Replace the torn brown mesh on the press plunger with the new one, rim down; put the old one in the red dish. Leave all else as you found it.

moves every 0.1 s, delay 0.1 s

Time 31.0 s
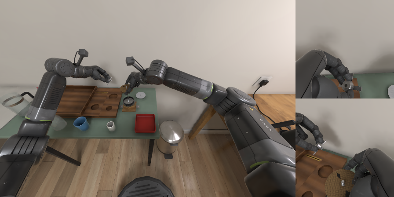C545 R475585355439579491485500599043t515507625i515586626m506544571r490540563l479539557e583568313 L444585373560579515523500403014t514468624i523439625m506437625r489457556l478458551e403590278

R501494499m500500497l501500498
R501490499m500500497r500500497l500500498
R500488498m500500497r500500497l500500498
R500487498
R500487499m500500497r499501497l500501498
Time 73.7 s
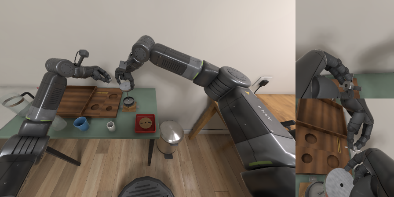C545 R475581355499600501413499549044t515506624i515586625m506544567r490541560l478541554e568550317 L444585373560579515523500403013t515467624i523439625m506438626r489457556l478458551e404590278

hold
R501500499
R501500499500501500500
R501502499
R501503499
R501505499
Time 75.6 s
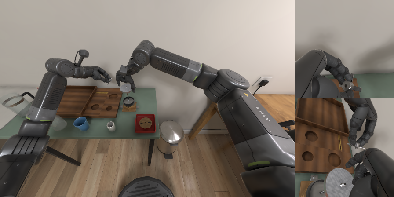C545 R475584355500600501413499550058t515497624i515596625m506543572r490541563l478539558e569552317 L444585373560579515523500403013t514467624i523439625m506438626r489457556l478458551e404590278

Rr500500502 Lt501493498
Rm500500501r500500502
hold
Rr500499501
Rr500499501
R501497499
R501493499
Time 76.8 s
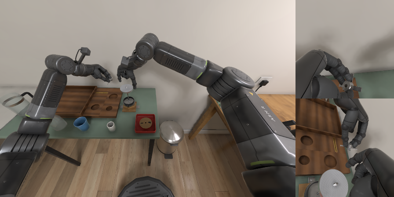C545 R479577356493600497419496558058t515497624i515597625m506544574r490540566l479539559e573550317 L448581371553584511517502401014t514467624i523439625m506438626r489457556l478458551e404587280

R526494507492514510500 L524479488500511514500
R527495507492514510500 L525480487500511514500
R526496506492514510500 L526482486501511514500
R526496506492514510500 L526484485501511514500
R526497505492514510500 L526487484500511514500
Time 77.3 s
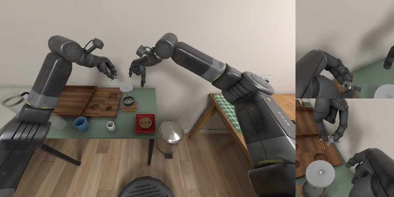C545 R491574359473595487437493577058t515497624i515597625m506544574r490540566l479539559e587553313 L459573365532595504496505400014t514467624i523439625m506438626r489457556l478458551e408577287

R526498506493513510500 L527488484500511514500t502491498m500506497
R525498505493513509500 L527490484500511514500t502492498m500505497
R526498506492514509500 L528492484501511514500
R526497505492514510500 L527496485501510514500
R525498505492514510500e522504487 L522500487500509511500
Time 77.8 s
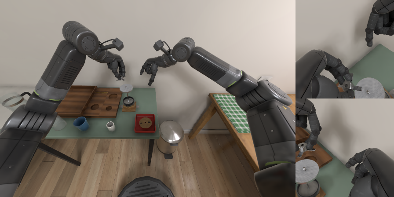C545 R503573363453587484459495591058t515497624i515597625m506544574r490540566l479539559e599558307 L472569357508600501477502403013t515468624i523439625m506438625r489457556l478458551e415569293

R524498505493513509500 L514503491500506508500
R520497504494511508500 L506504495500504504500
R513497502496508505500 Lt500492498m500504499
R506498501498504503500
R502499500499502501500 L499499498500500500500
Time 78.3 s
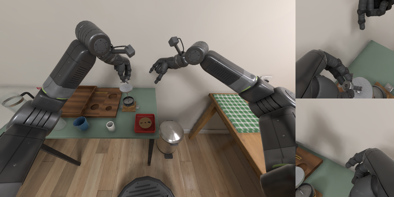C545 R511572365441579485475499597058t515497624i515597625m506544574r490540566l479539559e606559302 L475570355500600500470500405014t515467624i523439625m506438625r489457556l478458551e417568294

hold
hold
L499498499
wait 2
R498499498 L498499499
hold
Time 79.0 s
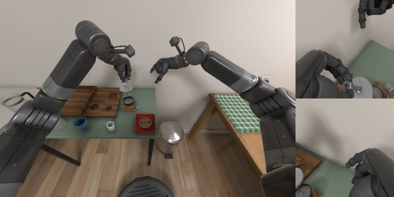C545 R512572365441579485476500597058t515497624i515597625m506544574r490540566l479539559e606559302 L475570355500600500470500405014t515467624i523439625m506438625r489457556l478458551e417568294

hold
hold
R499498499 L499502498
L498505498
L498511499
L498514499t499492498
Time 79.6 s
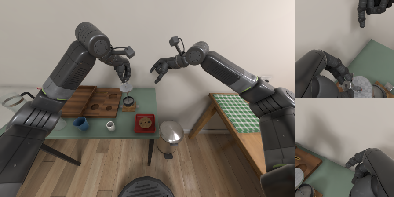C545 R512572365441579485476500597058t515497624i515597625m506544574r490540566l479539559e606559302 L475572355500600500470500405014t515467624i523439625m506438625r489457556l478458551e416570293

L498514499
L498510499
L499507499
L499505499
L499503499
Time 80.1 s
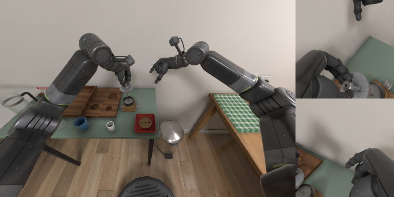C545 R512572365441579485476500597058t515497624i515597625m506544574r490540566l479539559e606559302 L475578355500600500470500405013t513467624i523439625m506437625r489457556l478458551e415574292

hold
L500501498
Lt502491498m500506498
Lt502490497i499504499
L499501499t502489497m500507497
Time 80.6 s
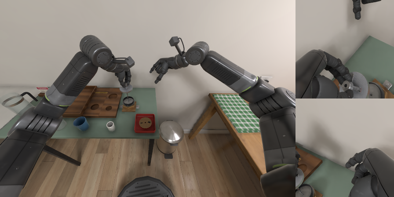C545 R512572365441579485476500597058t515497624i515597625m506544574r490540566l479539559e606559302 L475579355500600500470500404013t513467624i523440625m506437625r489457556l478458551e415574292

hold
L499500499
L499497499
L500495499
L500493499t501491497m500506498
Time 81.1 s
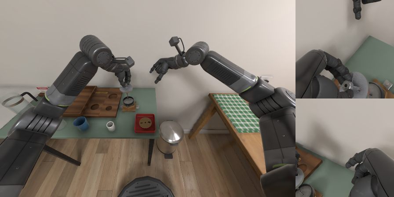C545 R512572365441579485476500597058t515497624i515597625m506544574r490540566l479539559e606559302 L474578355500600500470500405013t514467624i523439625m506438625r489457556l478458551e415573292

L500493498t501493498i500503499m500505498
hold
hold
hold
L499501499
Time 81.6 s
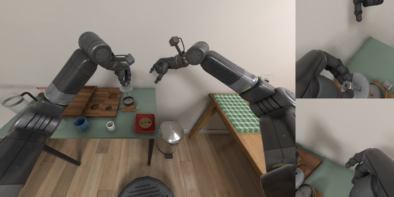C545 R512572365441579485476500597058t515497624i515597625m506544574r490540566l479539559e606559302 L475577355500600500470500405013t514467624i524439625m506438625r489457556l478458551e415573292

L499502499500499500500
L499504499
L499504499
L499504499
L499502499
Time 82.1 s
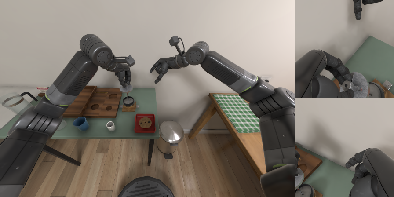C545 R512572365441579485476500597058t515497624i515597625m506544574r490540566l479539559e606559302 L475579355500600500471500404013t514467624i524439625m506438625r489457556l478458551e415574292

hold
hold
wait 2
L499500499
L499501499
L499502499
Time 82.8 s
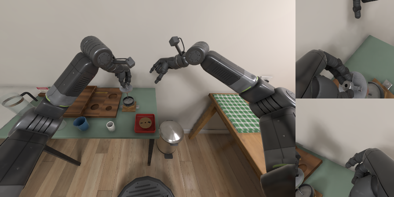C545 R512572365441579485476500597058t515497624i515597625m506544574r490540566l479539559e606559302 L474580355500600500471500404013t514467624i524439625m506438625r489457556l478458551e415574292

L500502499
L500501499500502500500
L499499498500514500500
L498499498500527500500
L498499499500534499500
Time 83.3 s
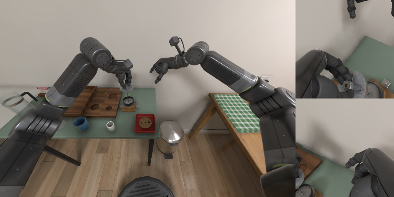C545 R512572365441579485476500597058t515497624i515597625m506544574r490540566l479539559e606559302 L474580355500600500454500411013t515467624i524439625m506438625r489457556l478458551e413575291

L498499499500535499500t499491498m500504499
L498499499500535500500t499490497i499504499
L498499499501533500500t499492498i499503499
L499500499500522500500t500498499i500501499m500502499
L499500499500509500500t500501500i500500499m500500499
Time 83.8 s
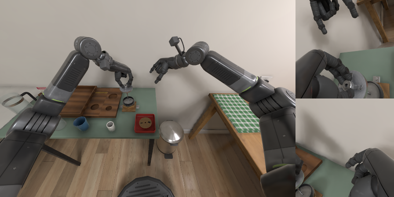C545 R512572365441579485476500597058t515497624i515597625m506544574r490540566l479539559e606559302 L474580355500600500414500449014t516467624i524439625m506438625r489457556l478458551e414574292

L500499499t500502500i500499500m500499500
L500499499501500499500t500502500i500498500m500498500
L501498499t500503500i500497500m500497500
L501498499501500498500t500506500i500494500m500494500r500501501l500501501
L503497500501500498500t499511500i500489501m500489500r501503503l500500503
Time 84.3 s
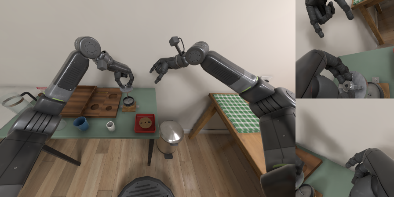C545 R512572365441579485476500597058t515497624i515597625m506544574r490540566l479539559e606559302 L475580355501600501413501450022t516472624i524435624m506434625r489458556l478458551e415574292

L503498500501500498500t499514500i500486501m500487500r501502506l500501504
L503497500501500497500r500501504l501503504
L503498500502499497500r500500503l501502505
L502500500r500500502
L500503499r500500502
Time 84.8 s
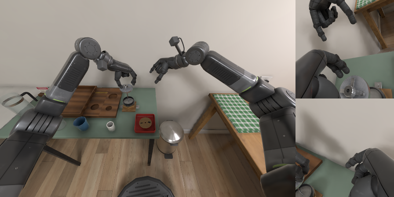C545 R512572365441579485476500597058t515497624i515597625m506544574r490540566l479539559e606559302 L477580356505600503414506449049t515485624i524421625m506421625r490460562l478461558e415575291

Lr500500502l500500502
Lr500500502
L500499499r500500502
Lr500500502
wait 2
L496499511500499500500
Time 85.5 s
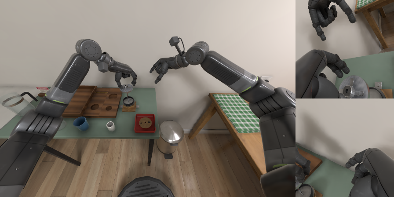C545 R512572365441579485476500597058t515497624i515597625m506544574r490540566l479539559e606559302 L477581356505600503414506449049t515486624i524421625m506421625r490460566l478461560e415576291

L495499522500497500500
R499499499 L503499525500496500500
L515500520500496500500
L524500508500495500500
L526501495501495500500
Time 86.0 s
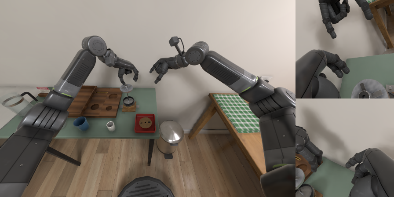C545 R511572365441579485476500597058t515497624i515597625m506544574r490540566l479539559e606559302 L481580365505600502417505444051t514488624i524421625m506421625r490460566l478461560e422571295

L520501482501496500500t501497500e498507497
L510501474501496499500t503497500
L494500473500495499500t504498500
L482499477500495499500
L473499490500495500500t503503501
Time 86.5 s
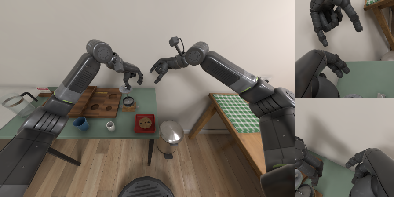C545 R511572365441579485476500597058t515497624i515597625m506544574r490540566l479539559e606559302 L483581355505600504422506438045t515481624i524421625m506421625r490460566l478461560e416576292

L471500504500496500500
L477500517499496500500t500506501
L488499525499496500500t498505500
L503499526500496500500
L516499522501496500500t497501500
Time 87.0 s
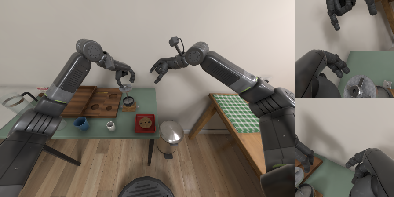C545 R511572365441579485476500597058t515497624i515597625m506544574r490540566l479539559e606559302 L475581364505600503427505432052t517488625i524421625m506421625r490460566l478461560e416574293

L524500509501495500500t497499500
L526501496501495500500
L520501483501496500500t500496500
L512500474501496499500t504495500
L497500472500495499500t507496500
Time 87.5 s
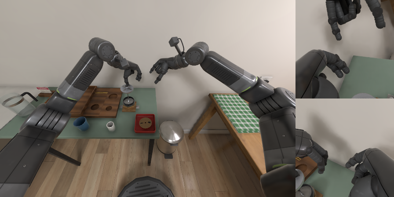C545 R511573365441579485476500597058t515497624i515597625m506544574r490540566l479539559e606559302 L485581362504600505432506427046t509483624i524421625m506421625r490460566l478461560e420574294

L484500475500495499500t508502500
L473500488500495500500t505503500
L470500501500496500500t502505500
L476500516499496500500t500506501
L487499525500496500500t497505501
